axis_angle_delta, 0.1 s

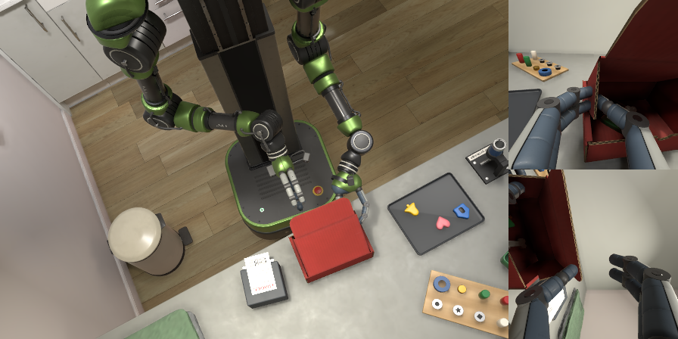R 449 21 1059, 99 6 -10, 10 0 100, 45, tips 0 -32 146, 12 31 147, -12 30 147. L 515 169 925, 96 -8 -25, -9 -100 0, 0, tips 0 7 145, 12 -8 145, -12 -8 145. Base. Camera 905 1 2394, -41 -5 -91, 28 94 -17

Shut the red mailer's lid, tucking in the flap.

right position: 0.0 0.1 0.0; rotation: -0.57 -0.78 0.24 0.5; gripper: 4.6; thumb: 0.0 0.0 0.0; index: 0.0 0.0 0.0; middle: 0.0 0.0 0.0
left position: 0.0 0.0 -0.2; rotation: 0.30 0.79 -0.53 0.4; thumb: 0.0 -1.6 -0.9; index: 0.0 1.7 -0.8; middle: 0.0 0.8 -0.4
base: 0.0 0.0 0.0
